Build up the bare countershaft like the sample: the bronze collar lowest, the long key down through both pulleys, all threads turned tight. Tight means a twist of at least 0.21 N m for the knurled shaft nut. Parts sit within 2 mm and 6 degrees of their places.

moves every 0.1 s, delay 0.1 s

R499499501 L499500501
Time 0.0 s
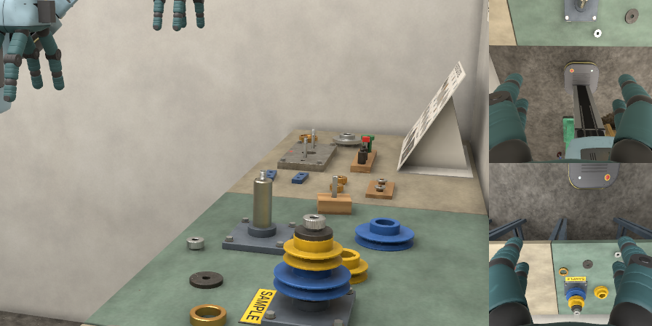C513 R420530505500600500526500597112t519434631i519566631m481566631r481434631e354470466 L470509581500600500474500403112t519566631i519434631m481434631r481566631e427468643

B503501497
B511502489
B522504478
B532506467
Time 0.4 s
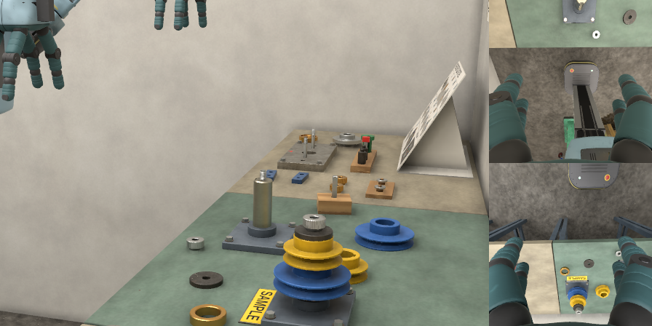C513 R421530503500600500528500596112t519434631i519566631m481566631r481434631e355470466 L472509579500600500472500404112t519566631i519434631m481434631r481566631e430469642

B541508459
B547508453
L501500500 B550508449
R498500500 B550508449
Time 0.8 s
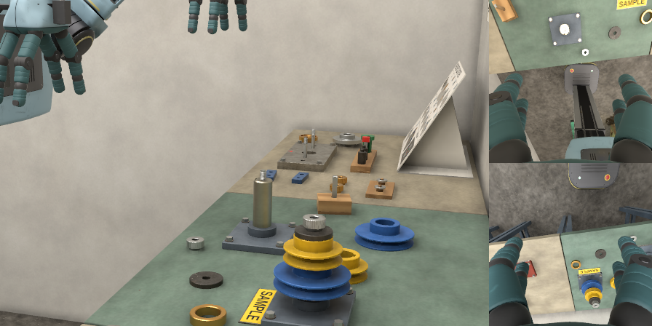C513 R431530492500600500540500592112t519434631i519566631m481566631r481434631e359470464 L492509560500600500460500408112t519566631i519434631m481434631r481566631e455469630

B549508451
B544508455
B537507461
B529505471
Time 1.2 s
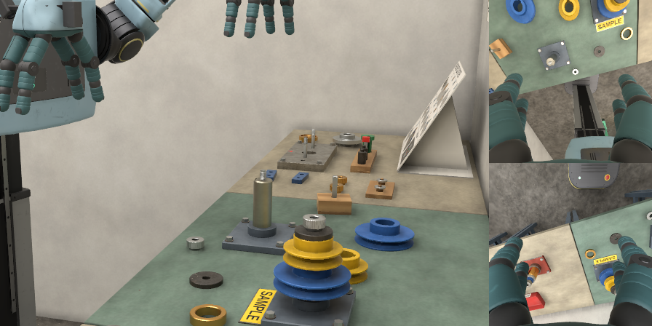C513 R438530478500600500553500585112t519434631i519566631m481566631r481434631e363470461 L508509536500600500447500415112t519566631i519434631m481434631r481566631e483468611

B519503481
B508502492
hold
hold
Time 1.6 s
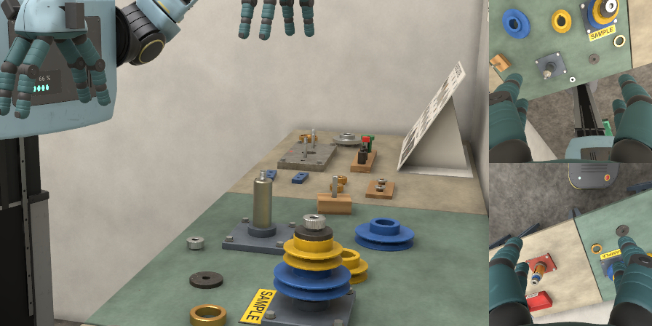C513 R440530473500600500557500582112t519434631i519566631m481566631r481434631e364470459 L513509528500600500443500418112t519566631i519434631m481434631r481566631e494468602

hold
hold
hold
hold
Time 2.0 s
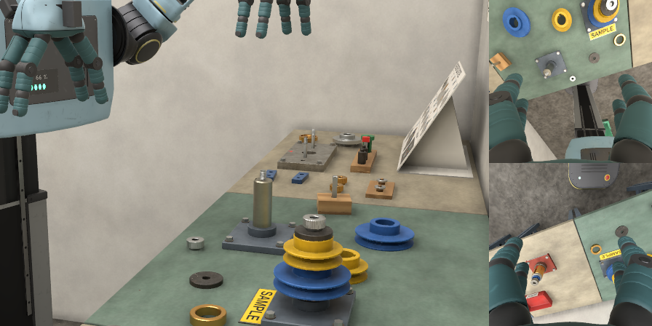C513 R439530474500600500557500582112t519434631i519566631m481566631r481434631e364470459 L512509529500600500443500418112t519566631i519434631m481434631r481566631e493468601

hold
hold
L497502499t500489500i500511500m500511500r500489500
L496508494t500488500i500512500m500512500r500488500
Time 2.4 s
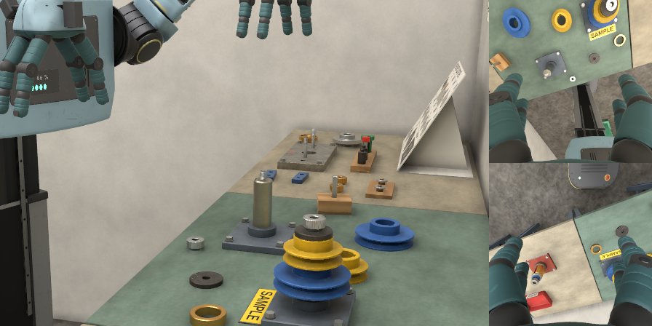C513 R439530474500600500557500582112t519434631i519566631m481566631r481434631e364470459 L512509529500600500443500418112t519566631i519434631m481434631r481566631e493468602

L493516486500498500500t500489500i500511500m500511500r500489500
R500500500 L490524479500495500500t500489499i500511499m500511499r500489499
L484533470500489500500t500489500i500511500m500511500r500489500
L480541464500483500500t500488500i500511500m500511500r500489500
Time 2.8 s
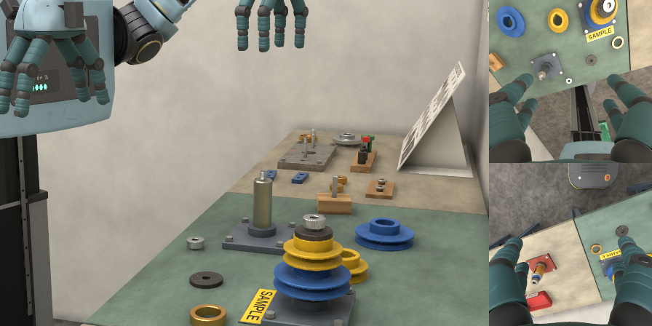C513 R440530473500600500557500582112t519434631i519566631m481566631r481434631e364470459 L510515523500600501446500416085t519550631i519449631m481449631r481551631e494469598

L477547458500477500500t500489500i500512500m500512500r500488500
L477550455499472500500t500497500i500504500m500504500r500496500e492509456
L476552453499469500500t500489499i500517499m500517499r500483499e489512453
L476553454499468499500t500498500i500503500m500503500r500497500e487515452
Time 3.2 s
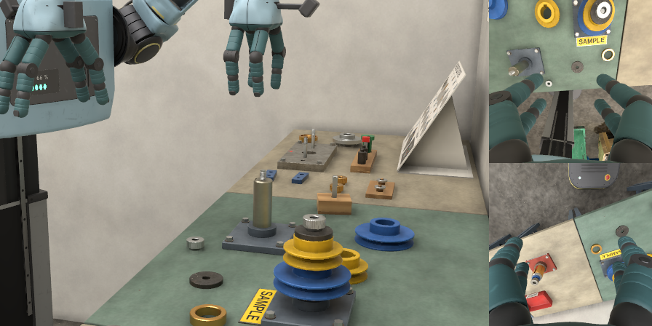C513 R440530473500600500557500582112t519434631i519566631m481566631r481434631e364470459 L504531509500600501470501405064t519539631i519459631m481459631r481541631e493472586

L476554454499468499500t500488499i500517498m500517498r500483498e486521452
L477555456498468499500t500502500i500497500m500497500r500503500e484525451
L478557458498467500500e486532454
L479559461498467500500e491541458
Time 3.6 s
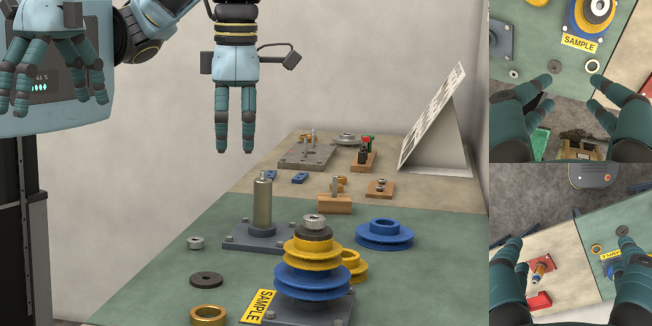C513 R440530473500600500557500582112t519434631i519566631m481566631r481434631e364470459 L497549493500600501507501400048t519533631i519469631m481469631r481531631e489478569

L482563465499467499500e495551462
L484565469499469499500r500501500e497559467
L487567475499472499500e496560474
L489566481498478500500e495558478
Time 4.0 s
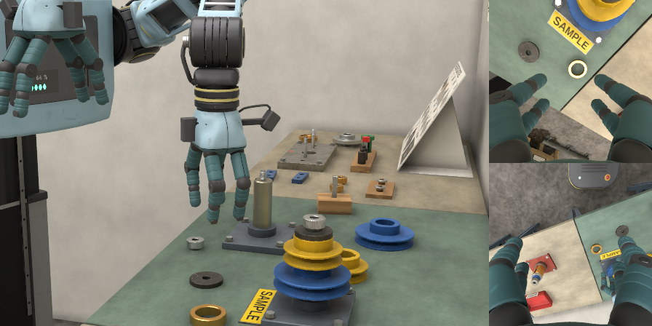C513 R440530473500600500557500582112t519434631i519566631m481566631r481434631e364470459 L491570481500600501542501409057t519536631i519464631m481464631r481536631e486493556

L492559488498485500500e495550486
L495549494499491500500e496544492
L498536499
L500525501
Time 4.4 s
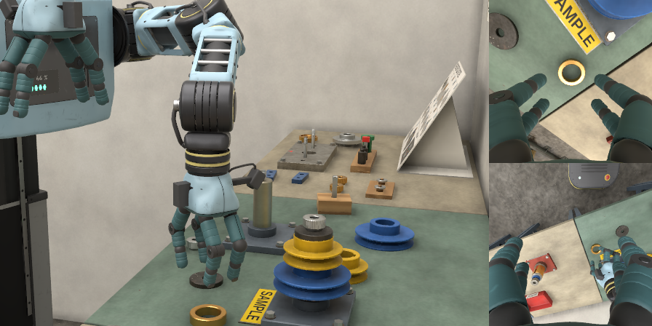C513 R439530473500600500557500582112t519434631i519566631m481566631r481434631e364470459 L489589476499600501557501418057t519536631i519463631m481463631r481536631e485511550

hold
L500506501499500499500
hold
hold
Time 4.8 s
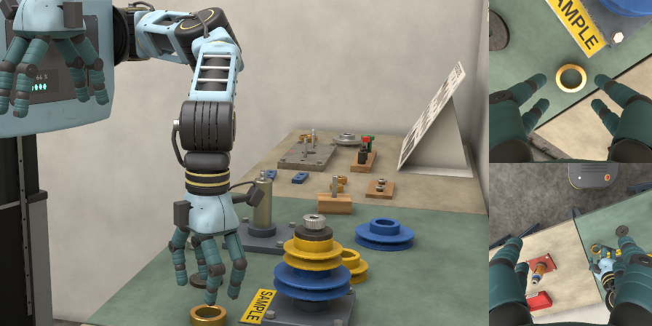C513 R440530473500600500557500582112t519434631i519566631m481566631r481434631e364470459 L489594476500600500558500418057t519536631i519463631m481463631r481536631e484516549

L500499502
hold
L500500502t500497500i500504500m500504500r500496500
L500503502t500490499i500514498m500514498r500486498
L500509502t500496500i500506500m500506500r500494500
L501515502t500489499i500517497m500517497r500483497
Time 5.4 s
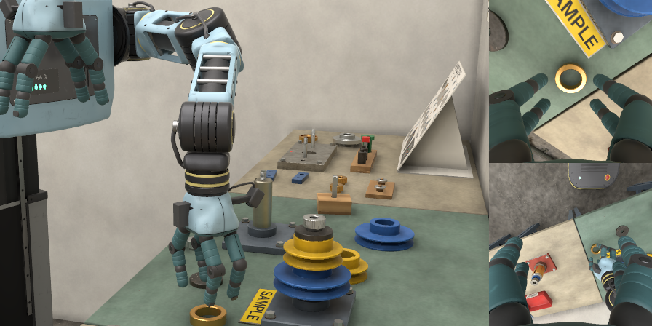C513 R440530473500600500557500582112t519434631i519566631m481566631r481434631e364470459 L489594476500600500558500418050t519533631i519467631m481467631r481533631e485516549

L501519502t500503501i500495501m500495501r500505501
L500521502e496520499
L500518502
L499514502
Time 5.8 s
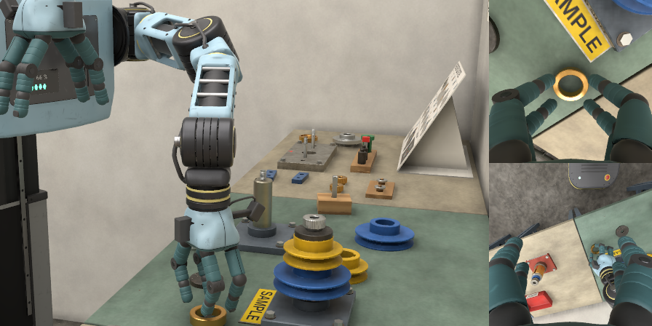C513 R440530473500600500557500582112t519434631i519566631m481566631r481434631e364470459 L489600476500600500558500418043t519530631i519472631m481472631r481528631e484520549

L500509502r500502500
hold
hold
hold
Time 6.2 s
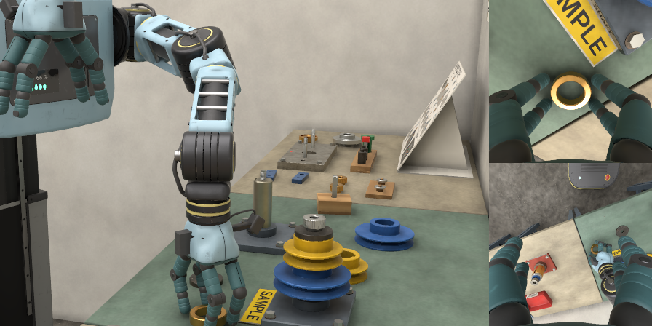C513 R440530473500600500557500582112t519434631i519566631m481566631r481434631e364470459 L489604476500600500558500418050t519533631i519467631m481467631r481533631e483524549

hold
hold
hold
L499498503
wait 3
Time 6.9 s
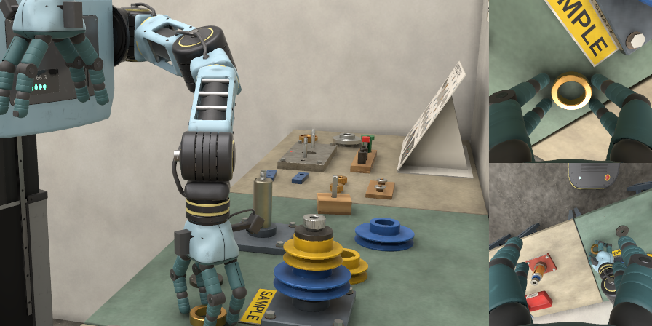C513 R440530473500600500557500582112t519434631i519566631m481566631r481434631e364470459 L489604476500600500558500418050t519533631i519467631m481467631r481533631e483523549

hold
Lt500495500i500505500m500505500r500495500
hold
Lt500495500i500505500m500505500r500495500
Lt500494500i500506500m500506500r500495500
Lt500494500i500506500m500506500r500494500
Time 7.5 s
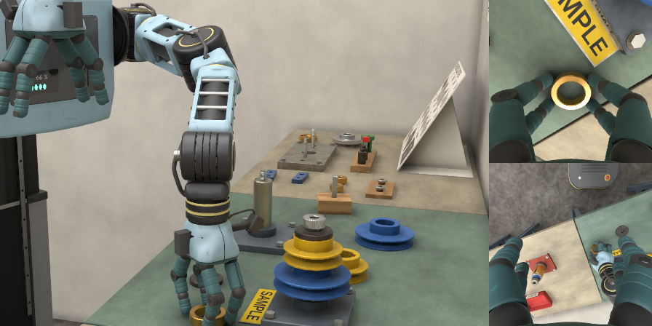C513 R440530473500600500557500582112t519434631i519566631m481566631r481434631e364470459 L489604477500600500558500418041t519528631i519471631m481471631r481529631e483523549

Lt500499500i500506500m500502500r500494500
Lt500496498i500506498m500506498r500494498
Lt500491497i500513496m500514496r500487496
Lt500486496i500520493m500521493r500480493
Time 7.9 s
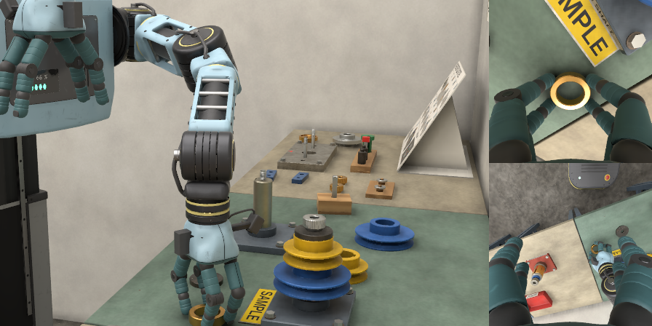C513 R440530473500600500557500582112t519434631i519566631m481566631r481434631e364470459 L489604477500600500558500418036t519526631i519474632m481473631r481527631e483523549

Lt500487496i500520493m500521493r500480493
L500496502m500521493
L500491503
L502484509
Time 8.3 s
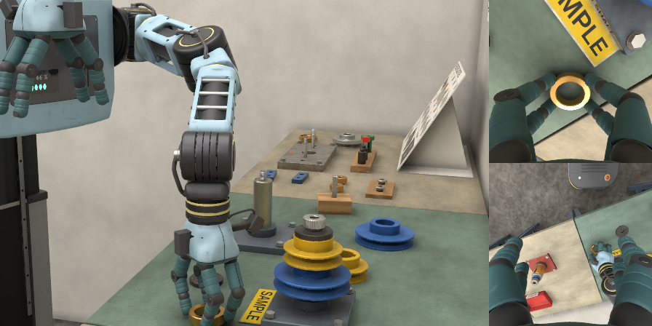C513 R440530473500600500557500582112t519434631i519566631m481566631r481434631e364470459 L489604477500600500558500418033t519524630i519475631m481474631r481525631e483523549

L504475518
L508468532
L512463547
L515462560
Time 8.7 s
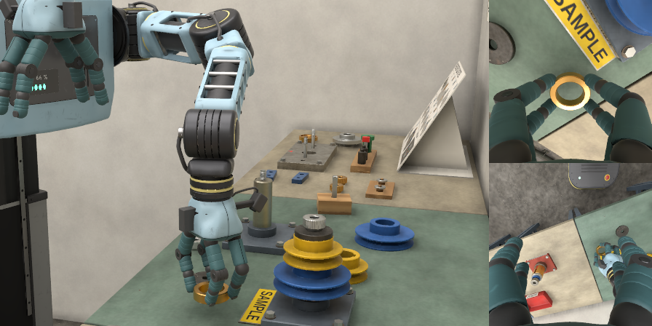C513 R440530473500600500557500582112t519434631i519566631m481566631r481434631e364470459 L491596483501600500558499418033t519524630i519475631m481474631r481525631e490516554

L517463568
L518464571
L518466573
L518468573
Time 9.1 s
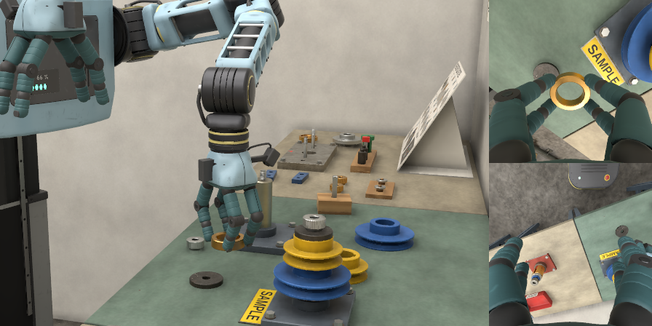C513 R440530473500600500557500582112t519434631i519566631m481566631r481434631e364470459 L496584505501600499558499418033t519524630i519475631m481474631r481525631e504502573

L518469574e514477573
L519470574e508482575
L519471574e502488578
L519473573e497496578
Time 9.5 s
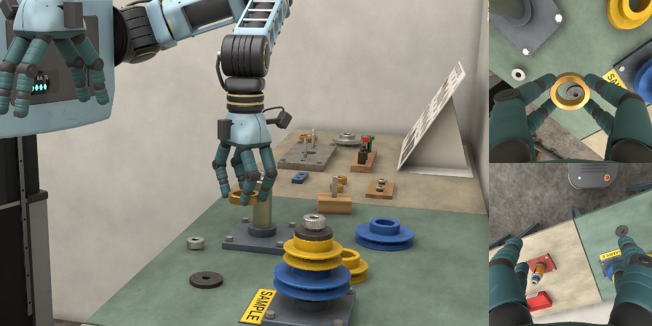C513 R440530473500600500557500582112t519434631i519566631m481566631r481434631e364470459 L502574529501600499558499418033t519524630i519475631m481474631r481525631e509494598

L518476572e492503577
L516482565e490514570
L513489556e489521559
L510497542e491521542
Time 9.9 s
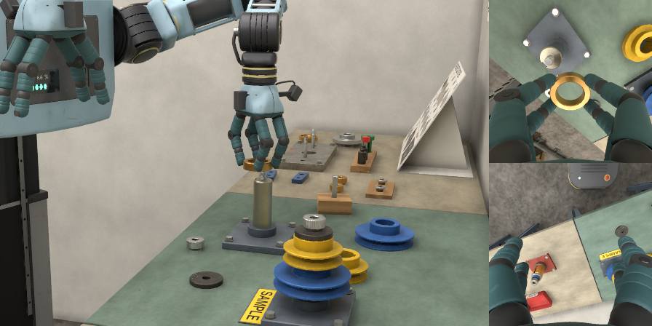C513 R440530474500600500557500582112t519434631i519566631m481566631r481434631e364470459 L507566552500600499558499418033t519524630i519475631m481474631r481525631e506494625

L506504526501499500500
L503506514
hold
L499502502501500500500
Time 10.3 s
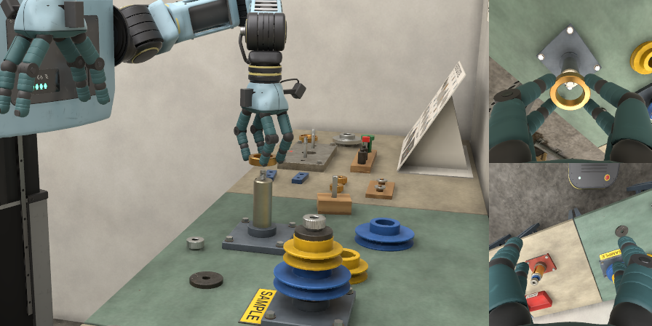C513 R440530474500600500557500582112t519434631i519566631m481566631r481434631e364470459 L510567561500600499558499419033t519524630i519475631m481474631r481525631e504500636

L499500501
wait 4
L499499500
L498499499
hold
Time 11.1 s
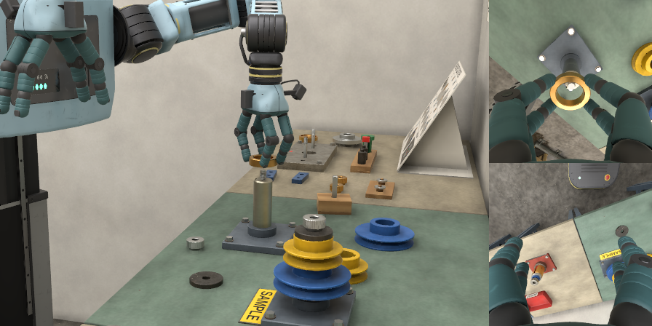C513 R440530474500600500557500582112t519434631i519566631m481566631r481434631e364470459 L510568561500600500558500419033t519524630i519475631m481474631r481525631e504500636

hold
hold
hold
L500504500
L500508500
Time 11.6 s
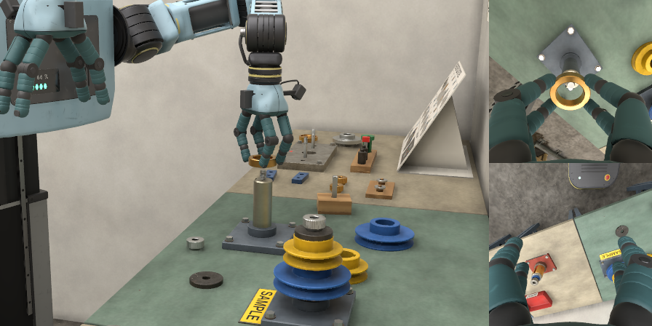C513 R440530474500600500557500582112t519434631i519566631m481566631r481434631e364470459 L509568560500600500558500419033t519524630i519475631m481474631r481525631e504500636

L500514500
L499518500
L499518500e503509498
L499516500e503510499
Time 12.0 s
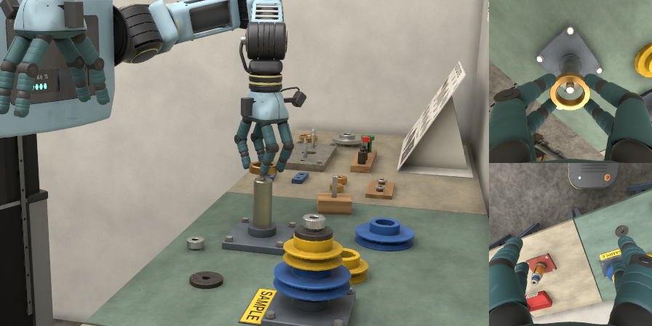C513 R440530474500600500557500582112t519434631i519566631m481566631r481434631e364470459 L510572560500600500558500419033t519524630i519475631m481474631r481525631e504501635

L499517501
L499521501
L499529500
L499534500
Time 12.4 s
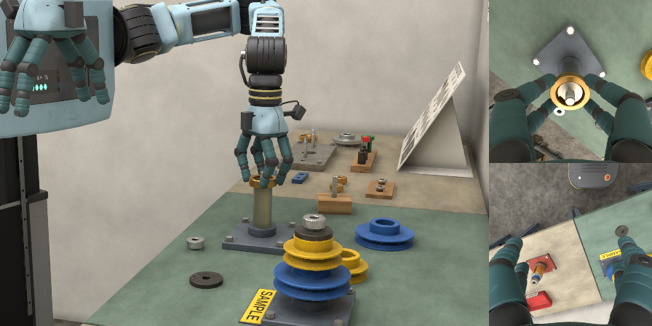C513 R440530474500600500557500582112t519434631i519566631m481566631r481434631e364470459 L510578560500600500558500419033t519524630i519475631m481474631r481525631e505504634

L499534500e505517494
L499530500
L499523500t499489497i501520493m501521493r501481494
L499515500
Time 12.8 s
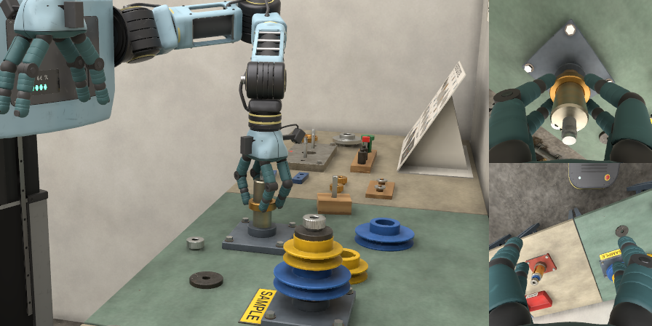C513 R440530474500600500557500582112t519434631i519566631m481566631r481434631e364470459 L510590560500600500558500419033t519524630i519475631m481474631r481525631e507509632

L499508500i501520493m501521493r501481494
Li501520493m501521493r501481494
Li501520493m501521493r501481494
Li501520493m501521493r501481494
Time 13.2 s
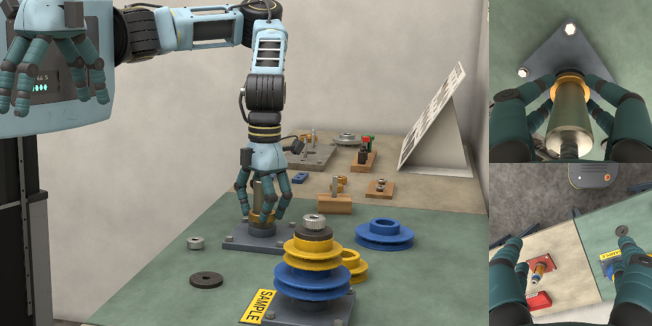C513 R440530474500600500557500582112t519434631i519566631m481566631r481434631e364470459 L510594560500600500558500419033t519524630i519475631m481474631r481525631e508511631

Li501520493m501521493r501481494
Li501520493m501521493r501481494
Lt500495499i501510498m501511498r501490498
L499498500t500499500i500501500m500499500r500501500
L499496500t500502500i500498500m500498500r500502500
L499492500t500504500i500496500m500496500r500504500
L499483501t500511500i500490500m500491500r500510500
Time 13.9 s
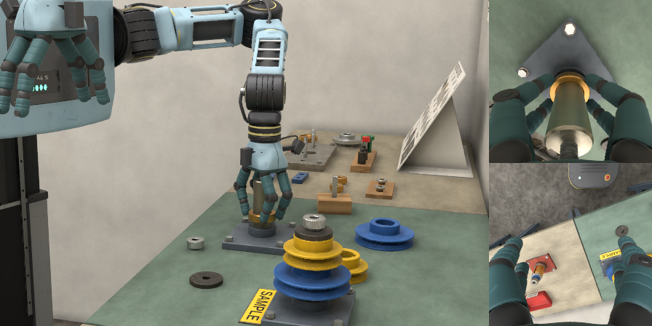C513 R440530474500600500557500582112t519434631i519566631m481566631r481434631e364470459 L510593560500600500558500419037t519525631i519472631m481472631r481527631e508511631

L499472501t500512500i500488499m500489499r500511500
L499460501i500492500m500493500r500508500
L499449500t499504500
L500447500
